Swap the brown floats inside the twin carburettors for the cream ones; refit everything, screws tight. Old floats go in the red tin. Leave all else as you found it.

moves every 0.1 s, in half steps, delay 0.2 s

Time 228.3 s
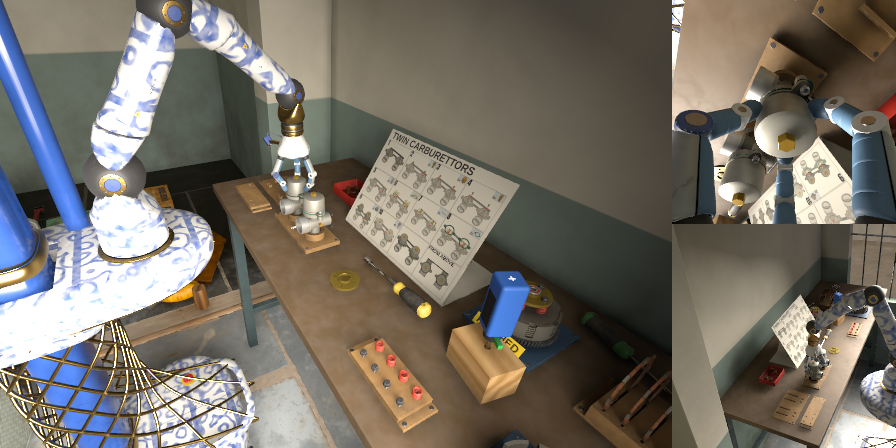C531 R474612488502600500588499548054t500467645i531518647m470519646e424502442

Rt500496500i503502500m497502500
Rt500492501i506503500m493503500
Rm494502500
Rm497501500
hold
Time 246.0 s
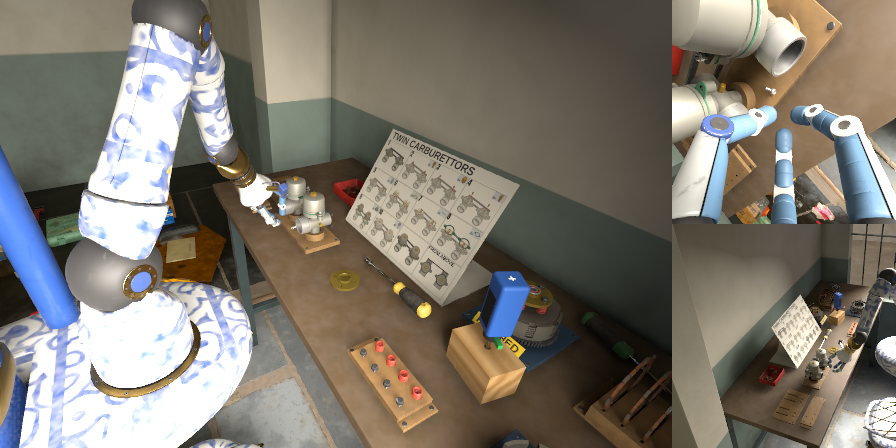C531 R464624462542582538437557447018t500483647i514508647m485508647e445506391

R522520519
R524518520501498498500
R524516520
R519516517
R511508511
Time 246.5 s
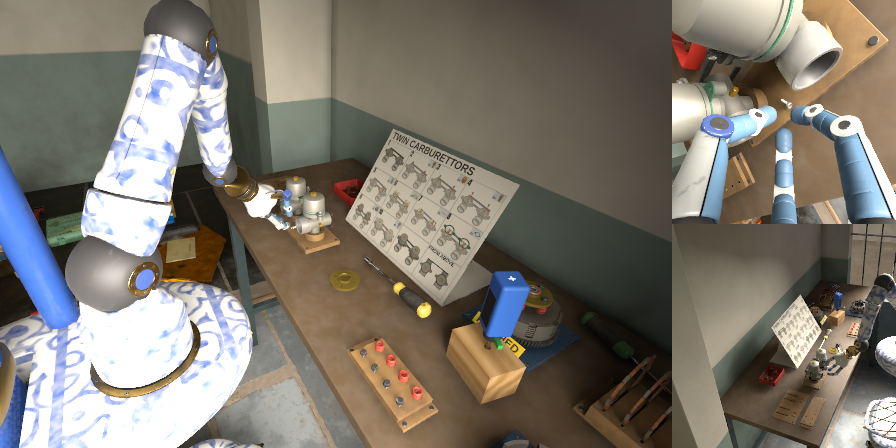C531 R469629467546577544444564447018t500483647i514508647m485508647e447511398

R505502503
hold
hold
R505504503
R508508506
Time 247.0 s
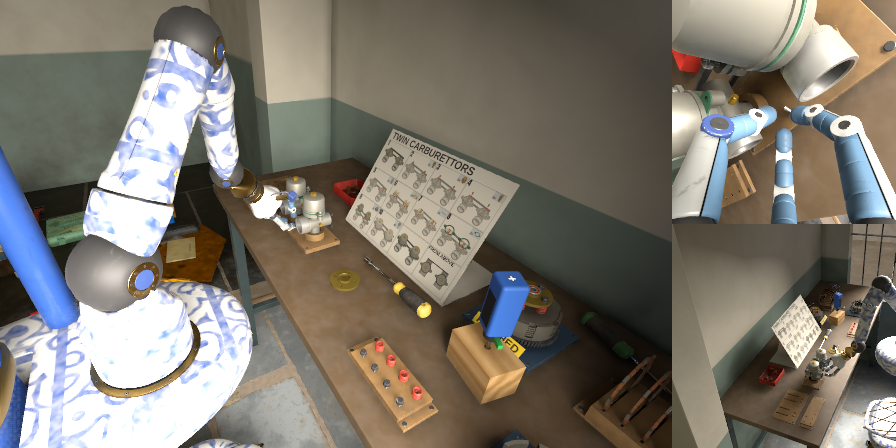C531 R470630469546577544444564447018t500483647i514508647m485508647e448512399

R510512507
R510512507
R505510505
R503510503
R501510502
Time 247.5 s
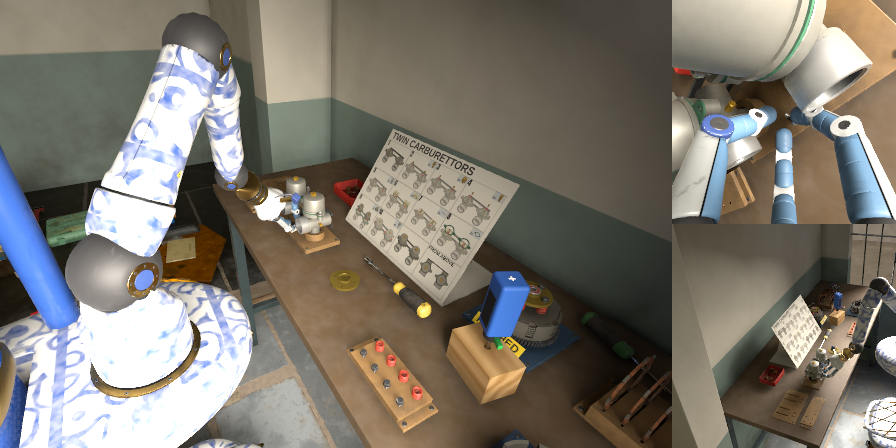C531 R473633471546577544444564447018t500483647i514508647m485508647e450515401

R500510500
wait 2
Ri501501500
Ri501502500
R502500499m500502500
R504500501
hold
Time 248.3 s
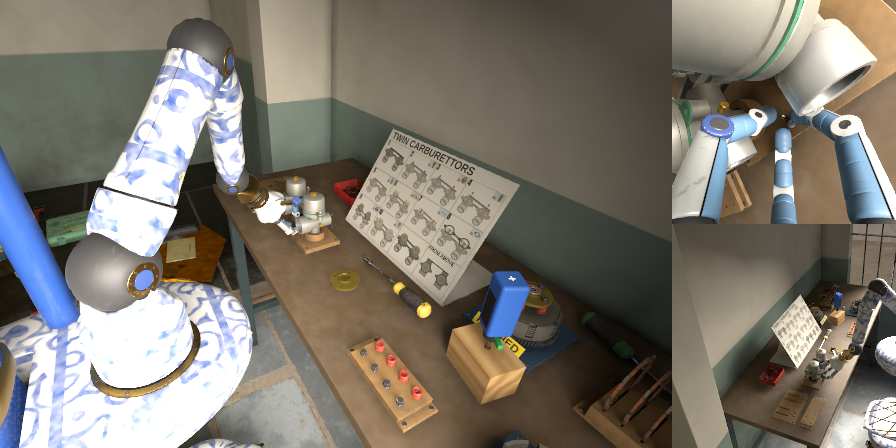C531 R473635471546577544444564447018t500483647i514508646m485507646e451516403

R502502501i501502501
Rm500502501
Ri502502501
hold
Rt500503500i499500501m502500501
Rt500506500i497498501m504498501
Rm504498500
Rt500504500i496498500m504498500
Rt500503498i496498498m505498498
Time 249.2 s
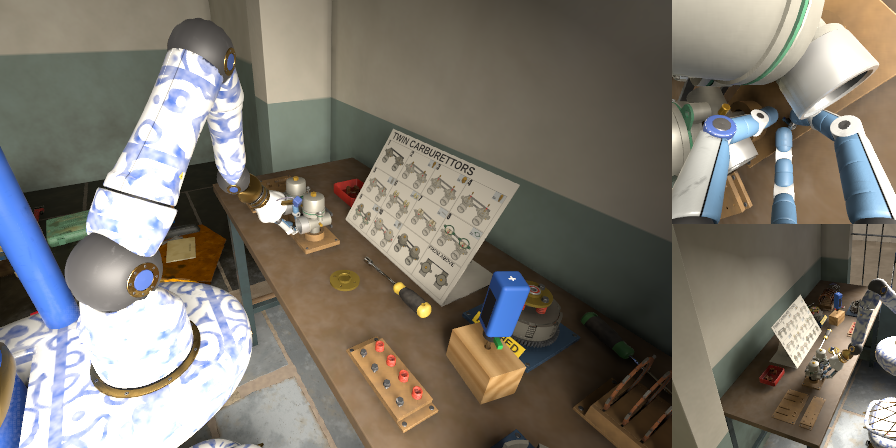C531 R473635471546577544444564447011t500487647i513507647m488506647e451516403

Rt500504498i494497497m506497497
R500498500t500501500i498500500m501500500
R500496500t500499501
R500492500
R499490498
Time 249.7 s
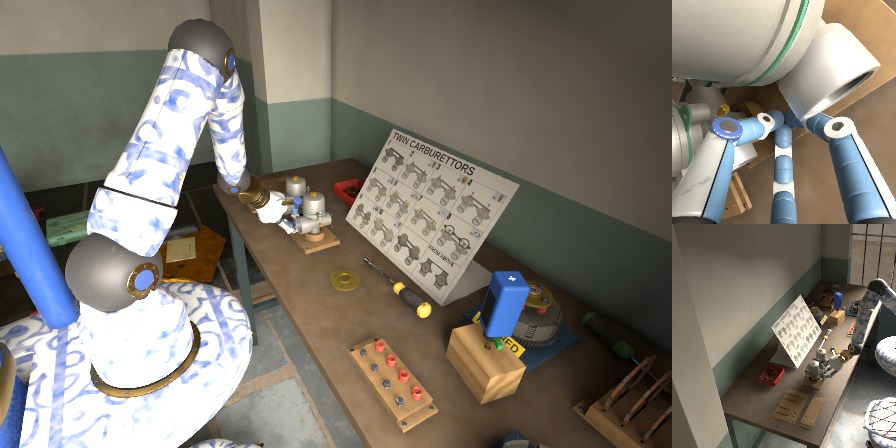C531 R473635471546577544444564447003t500491646i509504646m491504646e451516402

R497488497
R495486495
R494488493
R497492497
hold
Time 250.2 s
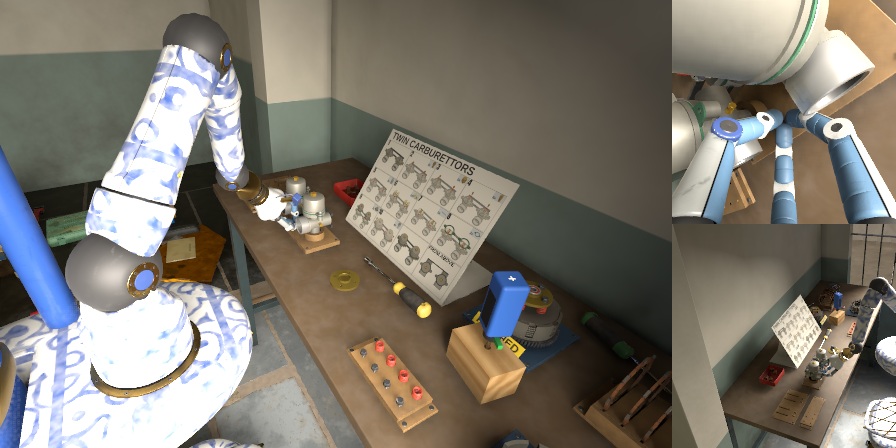C531 R473632470546577544444564447004t500490646i509505647m491505647e450514400

hold
hold
R488490487
R474480474
R464474467
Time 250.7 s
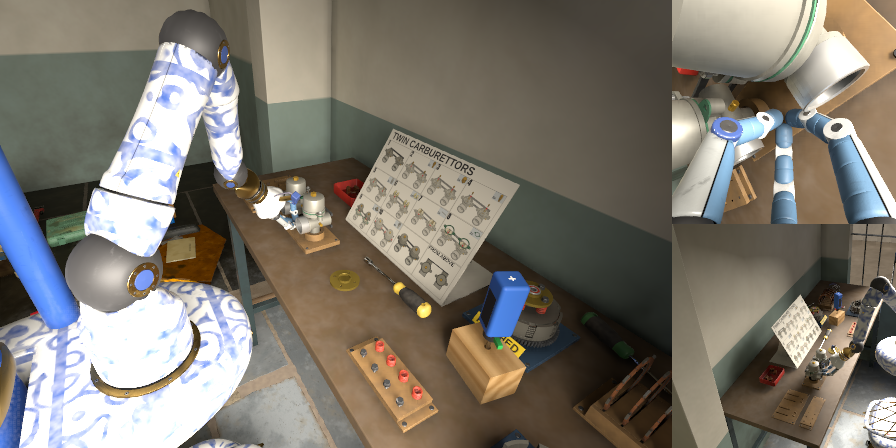C531 R471631469546577544444564447005t500490646i509505647m491505647e449512399

R462472467501502502500
R470478475504516513500
R481486484509532525500
R490490493512544534500
R490490493513552540500
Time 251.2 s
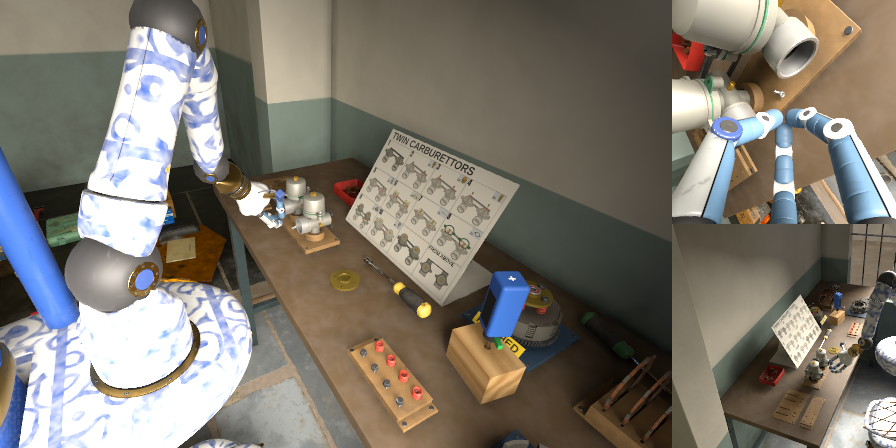C531 R463624462544579542433560457004t500490646i509505647m491505647e444506392

R490490493513554540500
R490492494511556539500e517496485
R490492494508558537500e520498488
R490490494508558535500e516498491
R490490494505558534500e514500492
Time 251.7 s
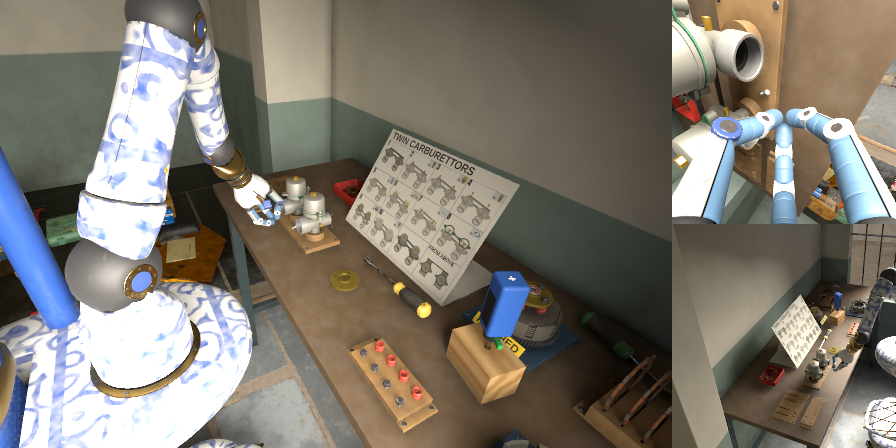C531 R460622460533589531406532506004t500490646i509505647m491505647e447504388

R490492494505560532500e515502494
R488492495502562531500
R488490495502562529500
R490490494499562527500
R488492495497564526500
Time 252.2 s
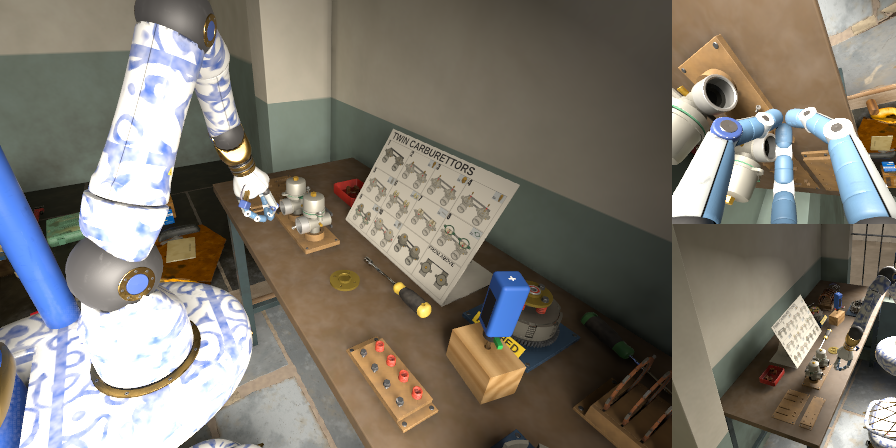C531 R457620458520596519420505560004t500490646i509505647m491505647e450504386

R488492495494564522500
R490492494493564521500
R490490494493562519500
R490492494492558517500
R493494496493546512500
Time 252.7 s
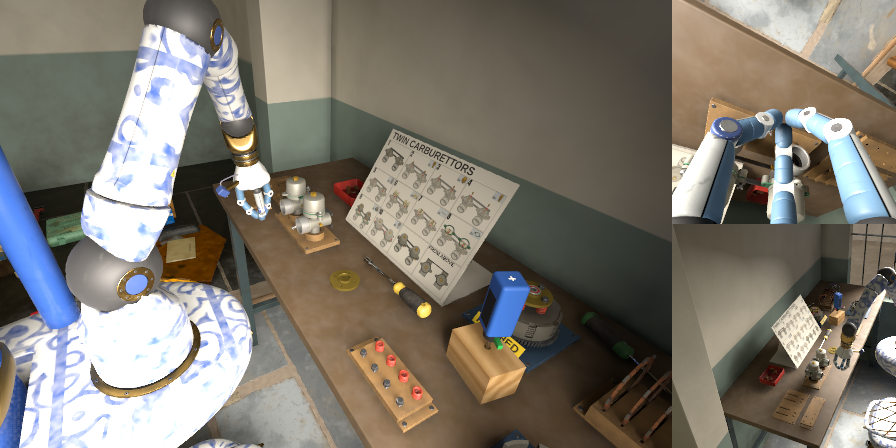C531 R453617457507600506469497595004t500490646i509505647m491505647e452506388

R495496497494532508500
R498496499497518505500
R500498500499510502500
hold
hold
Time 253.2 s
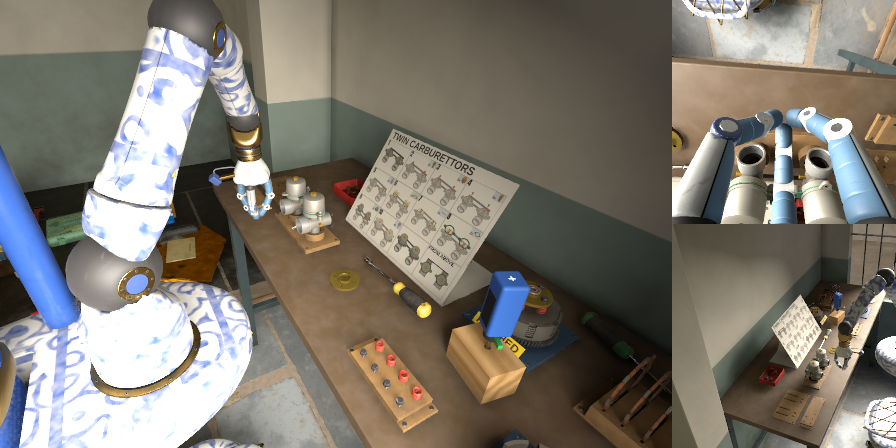C531 R452616456501600500497500600004t500490646i509505647m491505647e452507389

R500500500500500500500
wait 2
Rt500490504i509505504m491505504
Rt500472507i528516507m473516507
Rt500447505i543525505m461523505
Rt500447499i552530496m454527498
Rt500463495i534519495m465520495
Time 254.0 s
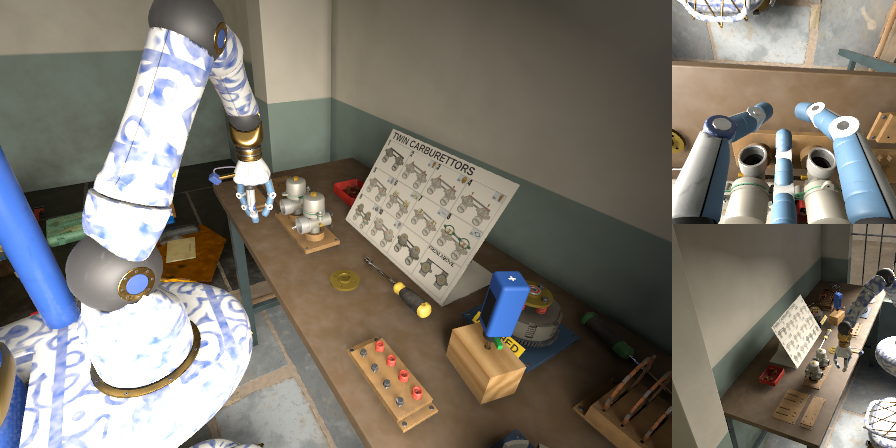C531 R452616456500600500497500600060t500461654i533519654m469518653e452507389

Rt500480494i521512493m477513494
Rt500489496i509505496m487508495
Rt500493498m493504497
Rt500497499
Rt500498500
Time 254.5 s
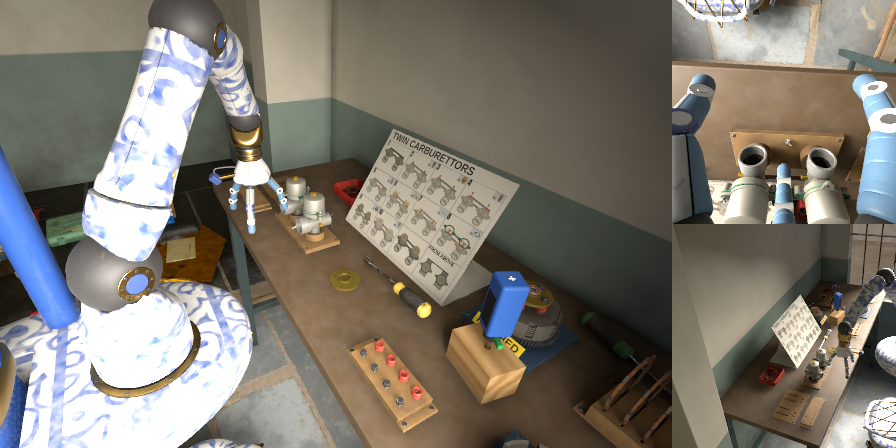C531 R452616456500600500497500600142t500419647i570540647m431540647e452507389

R500502500t500509500i496498500m504498500
R502506501t500512500i491495500m509495500
R505512505501500498500t500511499i490494500m510494500
R508514506t500508499i490494500m509494500
R505516505501500498500t500506500i490494500m510494500
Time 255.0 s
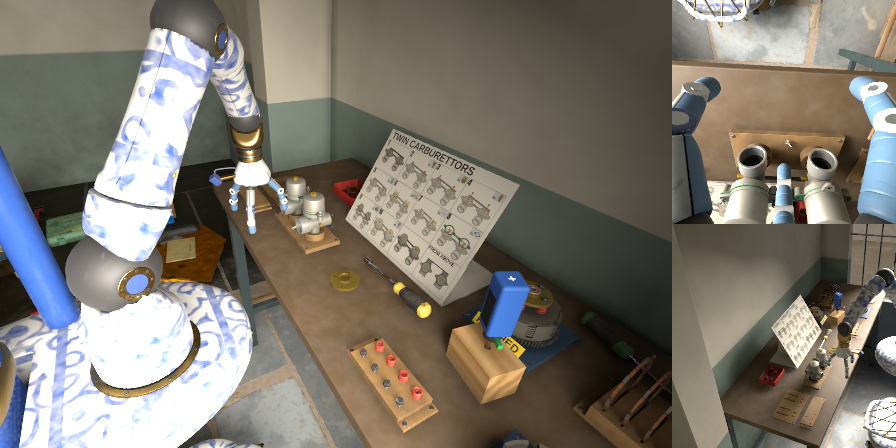C531 R453618457501600500497500600127t500429647i562536647m438536647e452507390

R505516505501500498500t500505500i490494500m510494500
R505514505501500498500t500505500i490494500m510495500
R505512505501500498500t500506500i490494500m510494500
R505514505501500498500t500507500i490494500m510494500
R507516504501500498500t500508500i490494498m510494499
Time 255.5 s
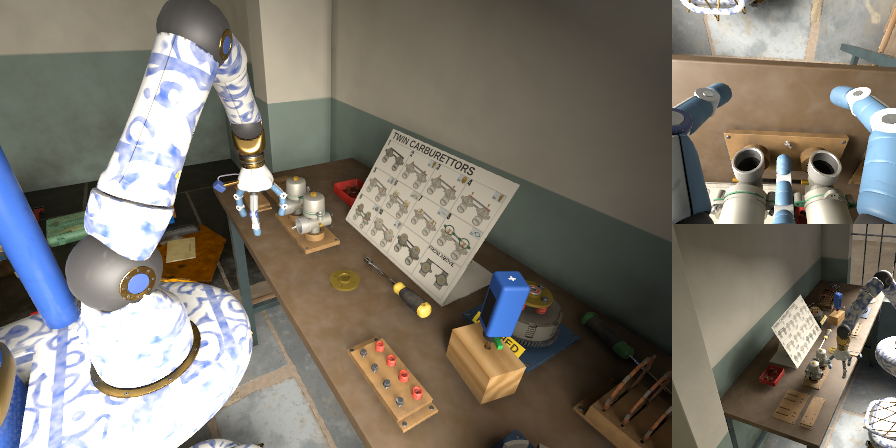C531 R454622458503600501497499600098t500438647i547527647m453528647e453509392

R508514506501500498500t500509500i490494494m510494495
R506514507501500498500t500509500i490494490m510494490
R505514505501500498500t500509500i489494488m511494487
R505514505501500498500t500510496i490494492m510494491
R505514505503500497500t500512491i490495495m510495495
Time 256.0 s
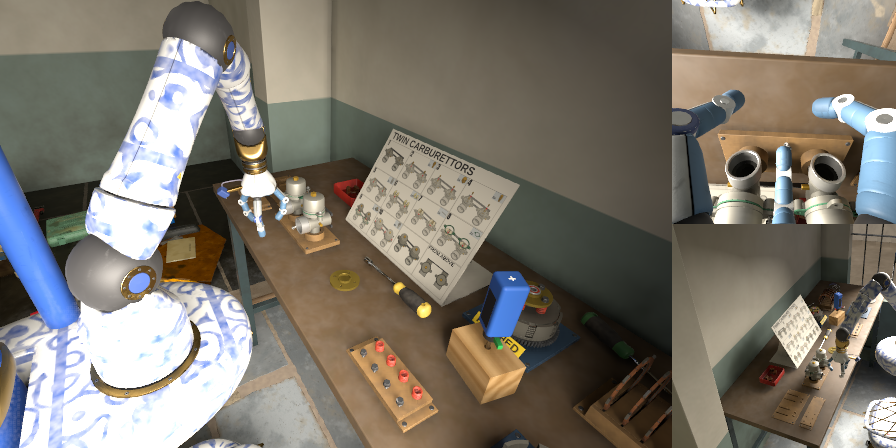C531 R456626460505600502497498600063t500452647i530517637m470517637e454511395

R508514506t500512488i492495499m509495499
R508512506501500498500t500512490m505497500
R508512506t500509494i496497500m505497500
R509510504t500507498i496498500m504497500
R510508506t500505499
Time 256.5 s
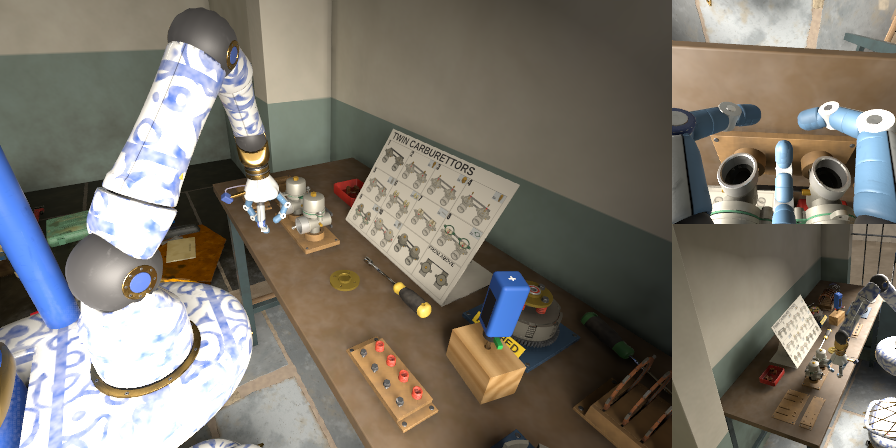C531 R458630461507600504497497600033t500471633i519511633m481511633e454513398

R510506506t500505500
R510506506t500506500
R509506504t500502499i498499498m502499498
R509506504t500504498i493496496m506497496
R510506506t500503500i499500500m500501500
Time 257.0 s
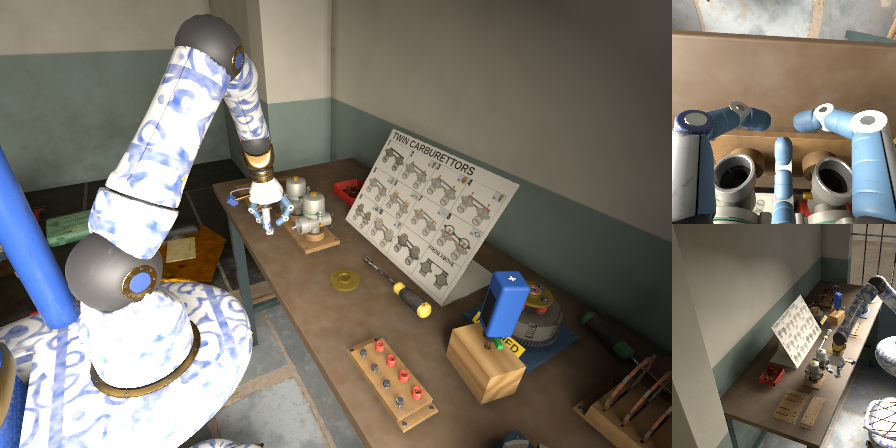C531 R461632463507600504497497600023t500479633i516509633m484509633e455515399

R510504506t500503499i497499499m503499499
R510504506t500501501i503502502m497502502
R510506506
R512506505
R512504505
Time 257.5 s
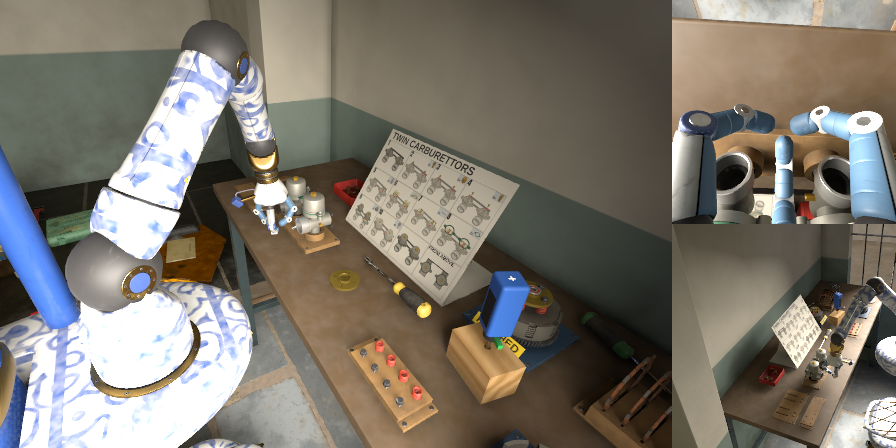C531 R463634464507600504497497600019t500482632i514509632m485509632e457517401

R510504506i501500500
R510506506
R507506504
hold
hold
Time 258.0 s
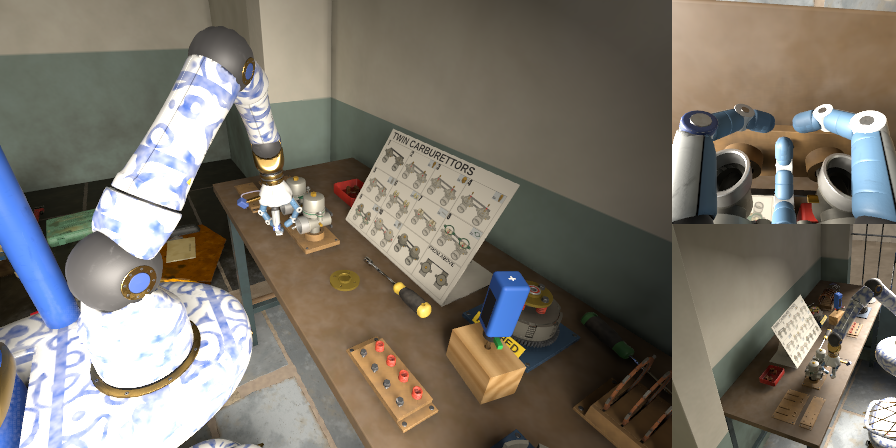C531 R466635466507600504497497600021t500482633i516509632m484509632e458519402

R507500504
R512500507
R515502508
R512502507
R514502506
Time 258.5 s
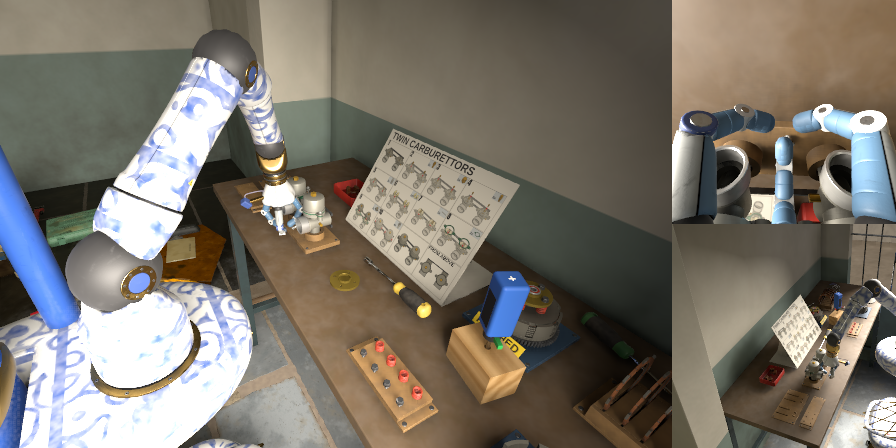C531 R468635467507600504497497600021t500482633i516509632m484509632e460520402

R514502506
R512502507
R510500507
R510500506
R509502504
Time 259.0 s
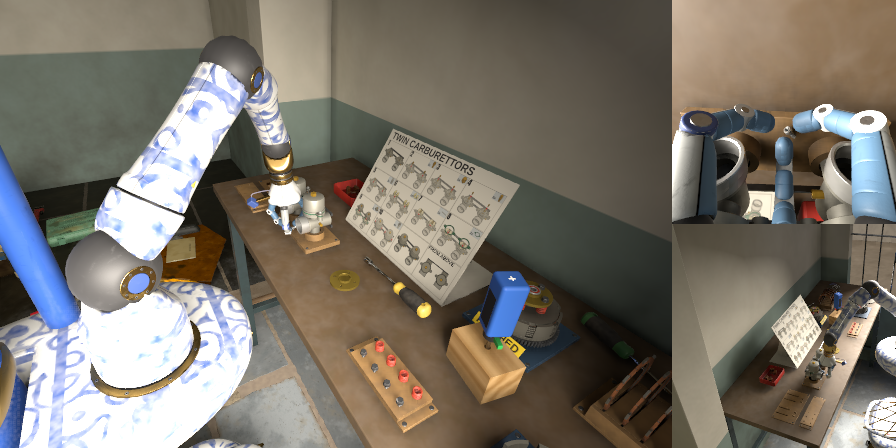C531 R472636469507600504497497600021t500482633i516509632m484509632e461522403

R509502504
R507500504
R505500503
R502500501
hold
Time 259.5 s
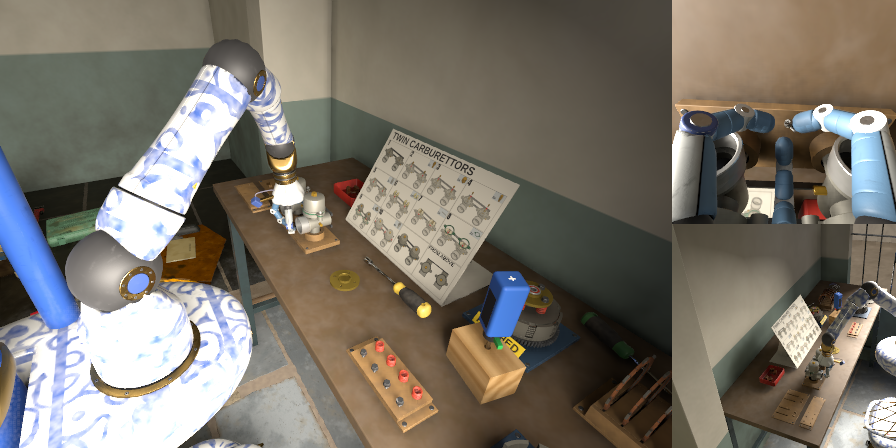C531 R474636470508600504497496600021t500482633i516509632m484509632e462523404

hold
hold
hold
hold
hold
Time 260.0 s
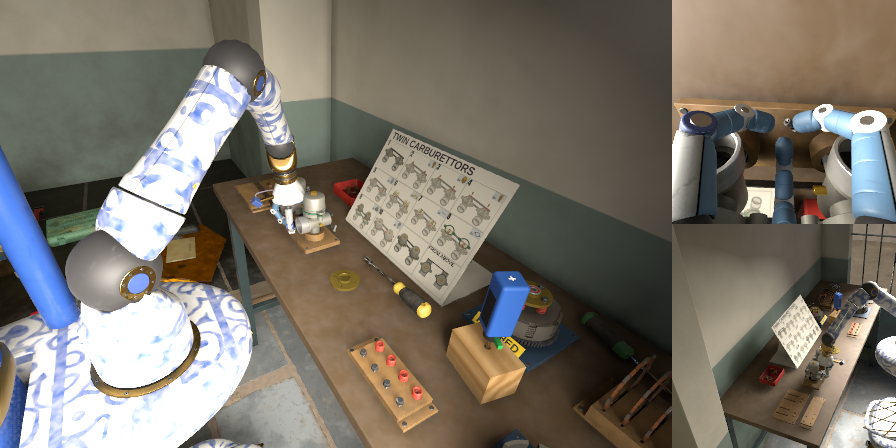C531 R474636470508600504497497600021t500482633i516509632m484509632e462523404

hold
hold
hold
hold
hold
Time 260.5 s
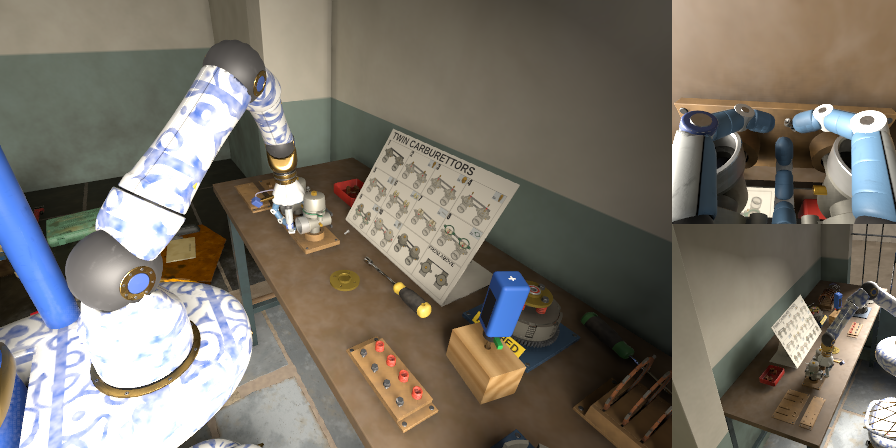C531 R474636470508600504497497600021t500482633i516509632m484509632e462523404

hold
hold
hold
hold
R500504500
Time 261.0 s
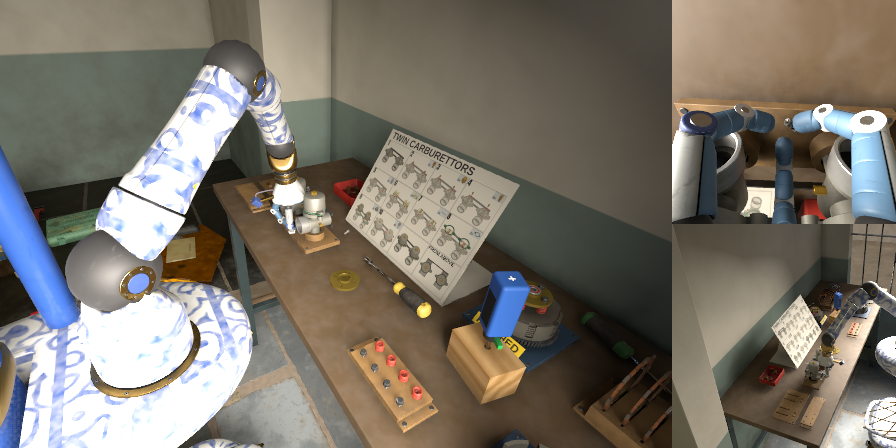C531 R474636470508600504497497600021t500482633i516509632m484509632e462523404

R500508500
R500508500
R500508500
R500510500
R502510499
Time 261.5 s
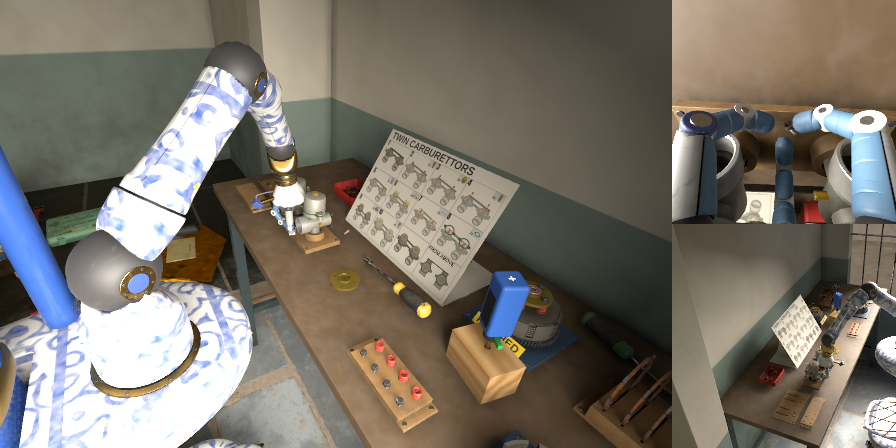C531 R474638470508600504497497600021t500482633i516509632m484509632e462524405

hold
hold
hold
hold
Ri501500501
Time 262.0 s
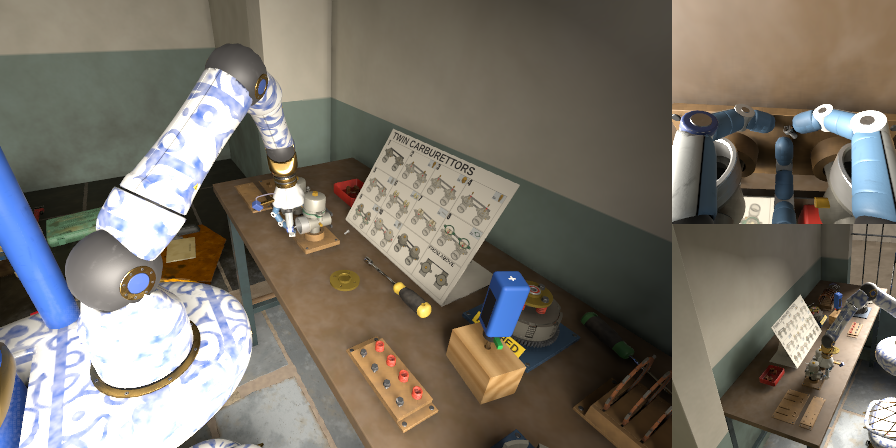C531 R474639470508600504497496600021t500482632i516509632m484509632e462524405

hold
Ri501501501
Rt500505500i496498501m504497500
hold
Rm504497500
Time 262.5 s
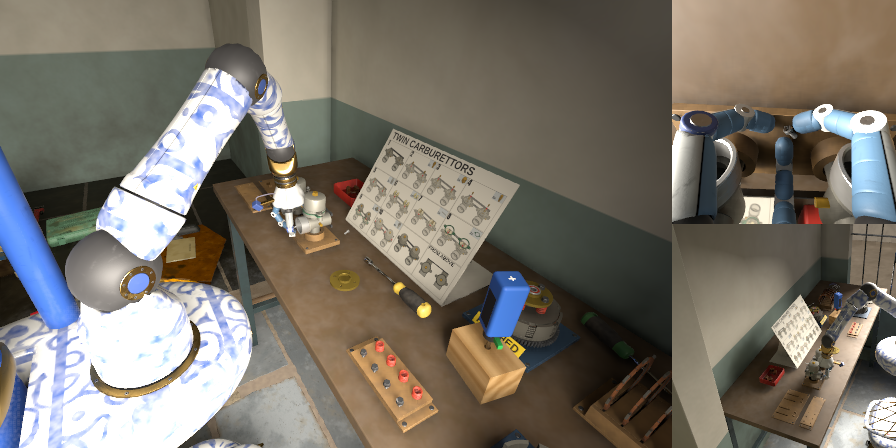C531 R474639470508600504497496600019t500483632i515509632m485509633e462524405

Rt500504500i496498500m504498500
R501502498500500500500t500504500i496498500m504498500
Rt500504500i496498500m505498500
Rt500504500i501500500m500500499
Rt500504500m500500499
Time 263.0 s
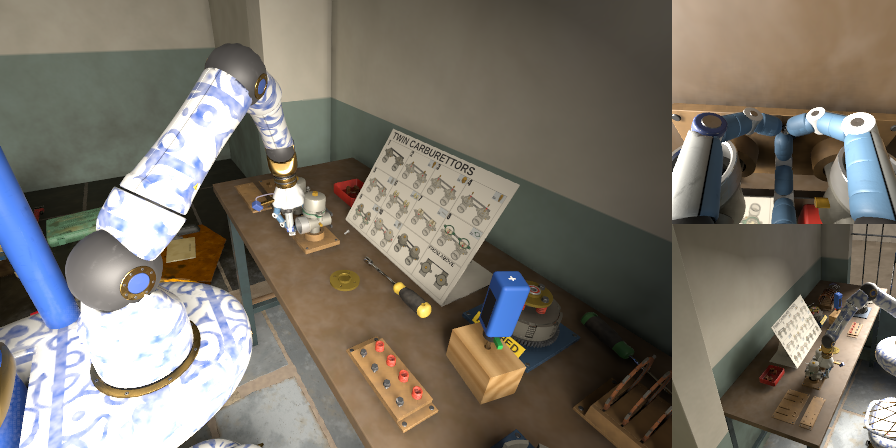C531 R474639470508600504497496600006t500490632i510506632m490505633e462524405

Rt500504500
Rt500500499i498499499m503499498
Rt500501498i495497497m506497496
Ri494496497m507496496
Rt500502498i495497497
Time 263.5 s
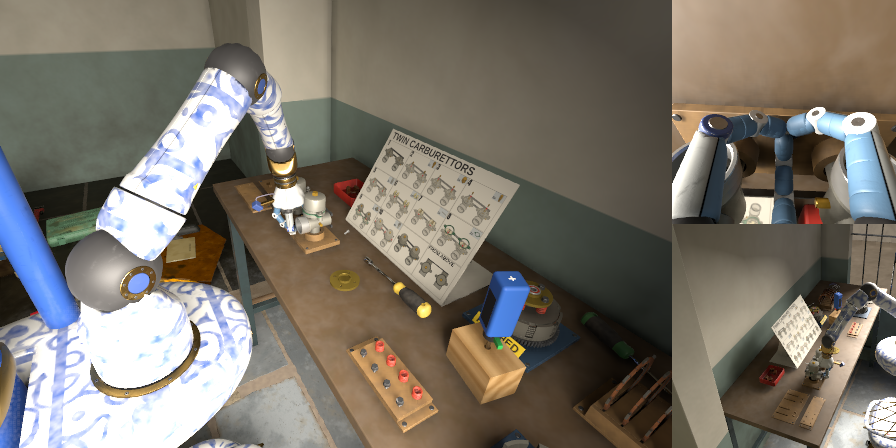C531 R474639470508600504497497600004t500493632i510506632m491505632e462524405

R502498499m505498498
R500494500i495499498
R500492500
R500490500
R500488500
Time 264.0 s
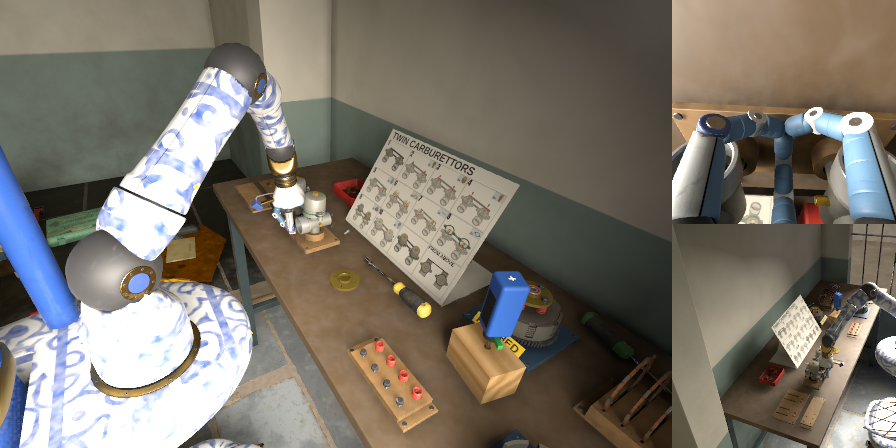C531 R474638470508600504497497600002t500493631i509505632m491504632e462524405

R500490500
R500494500
hold
hold
hold
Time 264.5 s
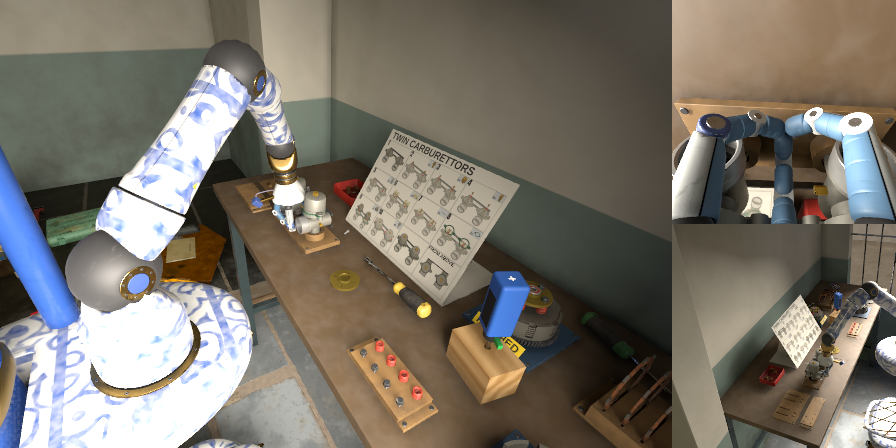C531 R474636470508600504497496600002t500493631i509505632m491505632e462523404

hold
hold
hold
hold
hold
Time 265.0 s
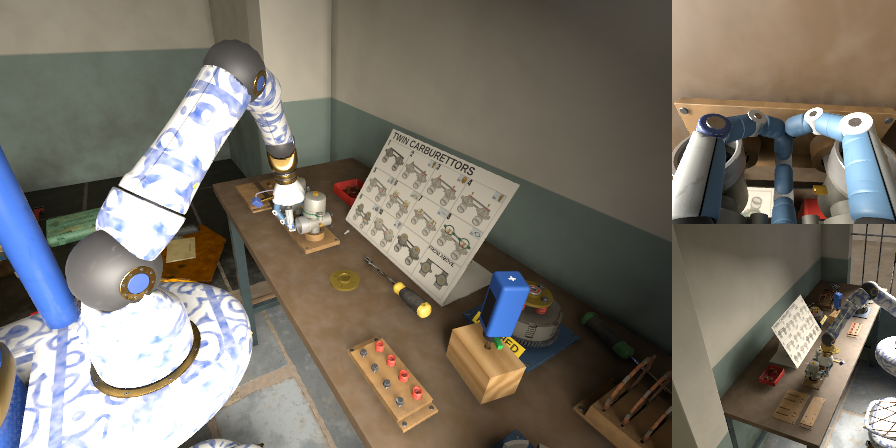C531 R474636470508600504497496600002t500493631i509505632m491505632e462523404

R490498494
R480498489
R475498486
R477498486
R480500487500498500500
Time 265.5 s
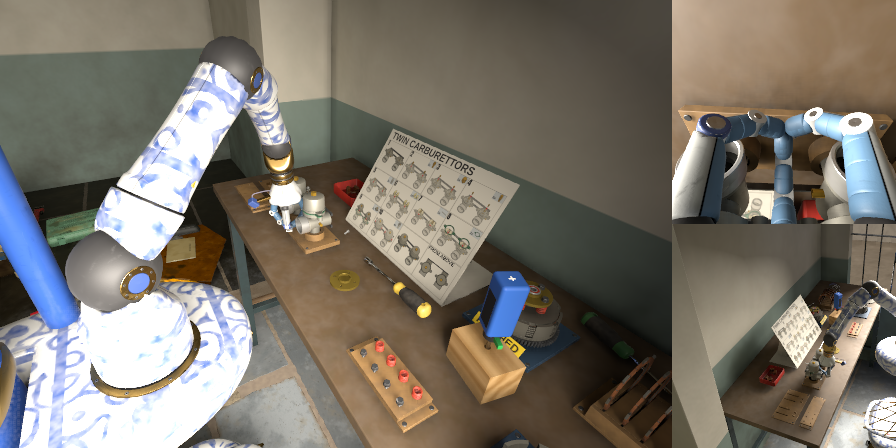C531 R470636468508600504497496600002t500493631i509505632m491505632e460521403

R480500489499494502500i495498496
R485500490497484503500
R486502487497474503500
R486502485497466503500
R485502483495460504500e520502490
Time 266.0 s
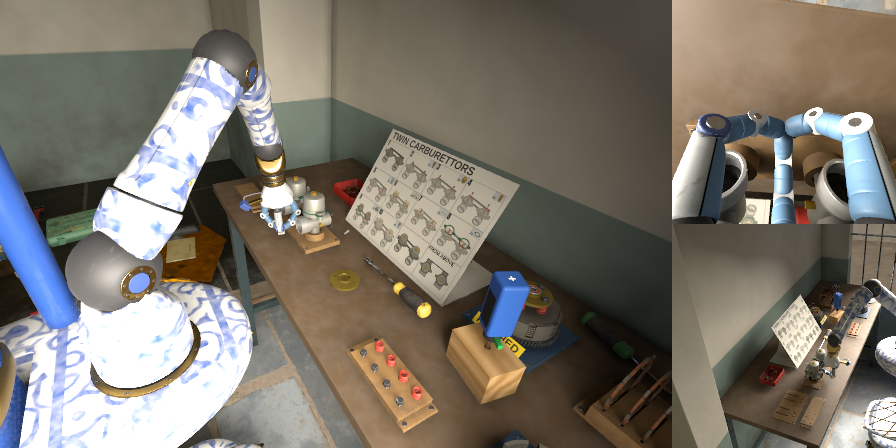C531 R465636465506600503486498599002t500493631i509505632m491505632e460519402

R484504481495456504500e522504490
R485504483495456504500
R484504486495458505500
R486506487495464505500
R491508490497474503500
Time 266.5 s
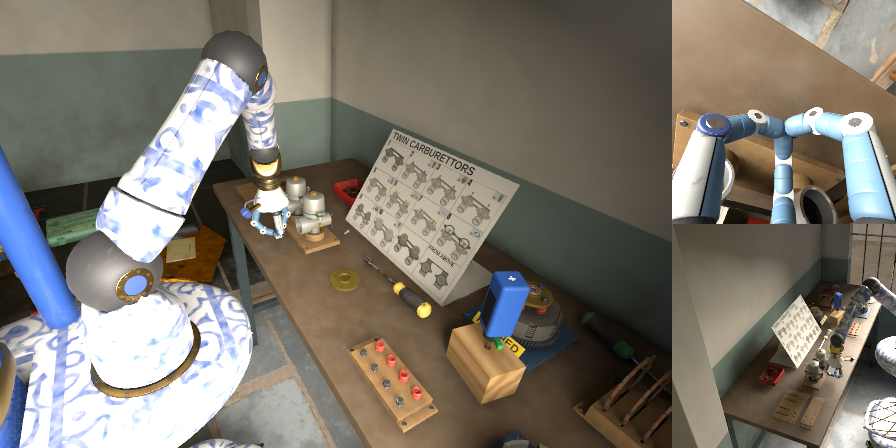C531 R461637460502600501448500585002t500493631i509505632m491505632e464520399

R494508493499482502500
R496510495
R499514496500498500500
R499518498
R500516500
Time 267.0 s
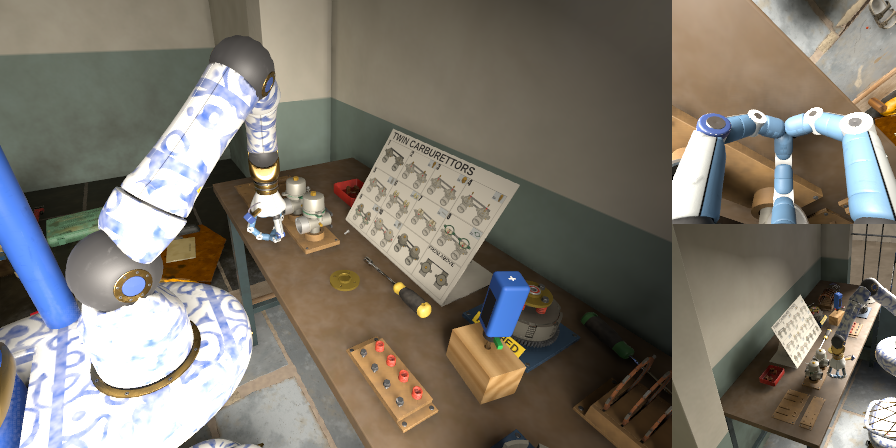C531 R459640459500600500436500577002t500493632i509505632m491505632e466521400

R500510500
hold
hold
Rt500502499i495499498m504498498
Rt500501499i498500499m502499499
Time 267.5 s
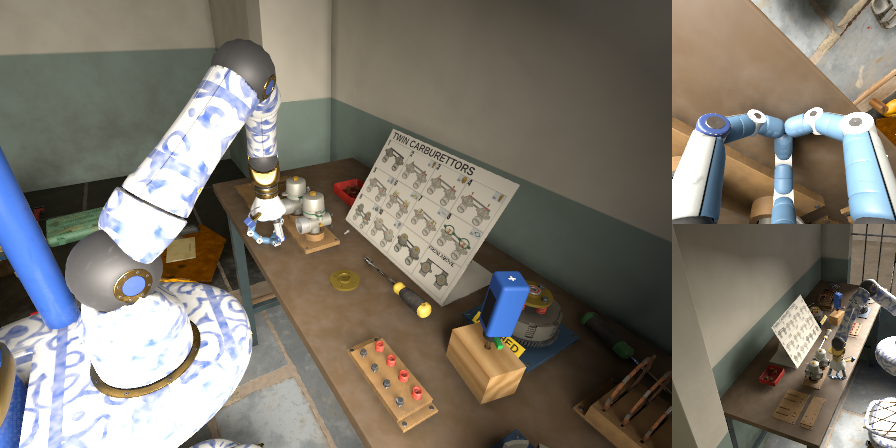C531 R459642459500600500436500577002t500492631i509504631m491505632e466522401

Rt500499500i500500501m500499500
Ri501501500m499501500
Rt500498500i502501500m499501500
Rt500498500i502502500m498502500
Rt500496500i504502500m496502500
